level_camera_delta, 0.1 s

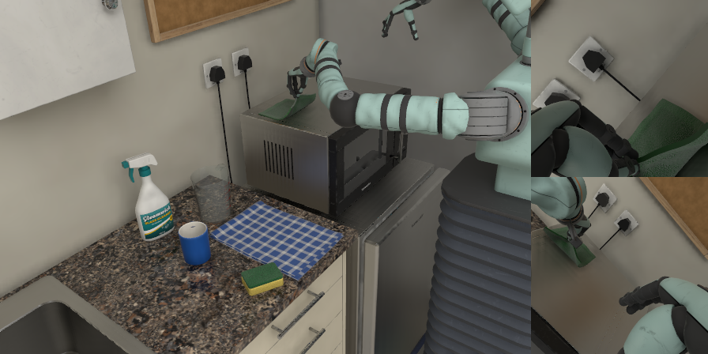R 371 389 1491, 0 100 0, -77 0 64, 81, tips 13 -10 103, 18 89 104, 3 90 105. L 55 562 1529, -14 98 14, 69 20 -69, 0, tips 13 -32 104, 18 -41 105, 4 -34 102. Camera 871, -4 49 87, 100 7 0

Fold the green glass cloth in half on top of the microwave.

R500500500500500500500 L496499504502500502501t503471485i495522487m501505497
